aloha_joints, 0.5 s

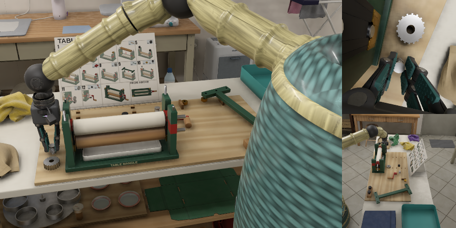R joints 107 20 43 74 -59 -58 -98, 900 -147 51, 0 0 -100, 70 72 0, 20. Torso joints 658. Base. Camera 65 462 706, 46 -74 -49, -84 -54 2
[1.865, 0.349, 0.745, 1.291, -1.025, -1.009, -1.711, 0.18, 0.658, 0.000, 0.000, 0.000]

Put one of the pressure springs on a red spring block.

[1.903, 0.355, 0.747, 1.304, -1.008, -1.033, -1.715, 0.14, 0.658, 0.000, 0.000, 0.000]
